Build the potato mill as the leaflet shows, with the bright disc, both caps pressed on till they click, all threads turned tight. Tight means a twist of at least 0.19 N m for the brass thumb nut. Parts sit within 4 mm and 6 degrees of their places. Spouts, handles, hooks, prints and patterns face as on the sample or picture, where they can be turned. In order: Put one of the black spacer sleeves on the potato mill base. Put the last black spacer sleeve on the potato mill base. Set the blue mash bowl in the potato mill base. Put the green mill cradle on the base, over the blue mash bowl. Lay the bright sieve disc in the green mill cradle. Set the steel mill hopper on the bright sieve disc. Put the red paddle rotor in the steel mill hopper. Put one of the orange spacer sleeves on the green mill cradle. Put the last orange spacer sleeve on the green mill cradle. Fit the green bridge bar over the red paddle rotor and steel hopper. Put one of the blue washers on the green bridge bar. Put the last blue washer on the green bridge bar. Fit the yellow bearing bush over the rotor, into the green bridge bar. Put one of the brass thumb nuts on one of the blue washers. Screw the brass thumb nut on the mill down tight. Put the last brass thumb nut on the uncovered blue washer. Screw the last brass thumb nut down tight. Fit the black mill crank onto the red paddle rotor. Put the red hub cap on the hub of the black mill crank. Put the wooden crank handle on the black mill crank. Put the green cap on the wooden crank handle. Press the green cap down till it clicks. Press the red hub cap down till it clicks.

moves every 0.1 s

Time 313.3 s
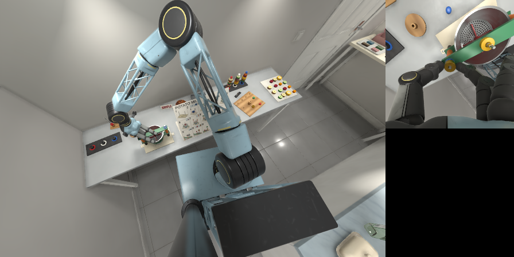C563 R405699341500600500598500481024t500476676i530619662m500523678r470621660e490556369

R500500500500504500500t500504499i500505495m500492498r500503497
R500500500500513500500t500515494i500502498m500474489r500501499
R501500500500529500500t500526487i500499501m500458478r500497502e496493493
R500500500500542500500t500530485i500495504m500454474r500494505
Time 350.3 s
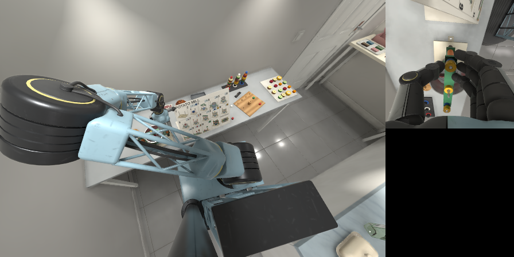C563 R448699360500600500549500413027t500477676i530518677m500527679r470517677e441547280

R500500500500453500500t500490500i500510501m500507499r500511501
R500500500500451500500i500510501m500505499r500511501e512486515
R500499499500451500500t500495500m500501500
R499499499500451500500m500498500
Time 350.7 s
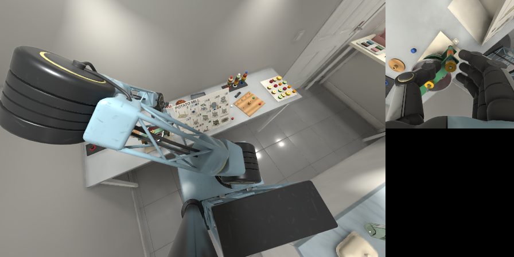C563 R448699359500600500593500463040t500468676i530528678m500532678r470527678e446541286

R500499499500451500500i500502500r500502500
R501500499500449500500m500498500
R501500499500449500500e516487518
R500500499500449500500
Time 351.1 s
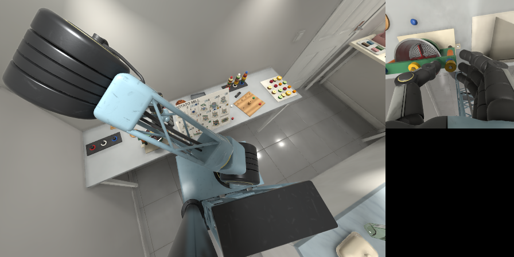C563 R447699359500600500597500523038t500468676i530529678m500530678r470529678e453535294

R501500499500449500500
R501499499499448500500
R502499500499447500500
R501499500500445500500
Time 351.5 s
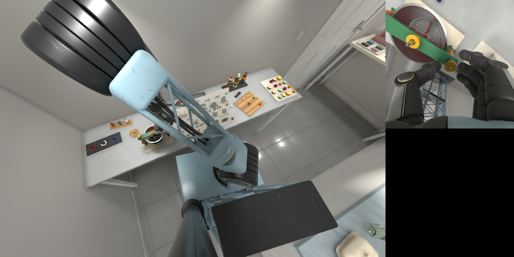C563 R448699359500600500549500587038t500468676i530529678m500529678r470529678e460530302

R501500499500444500500
R501500499500444500500e518493520
R501500500499444500500
R501500500499444500500
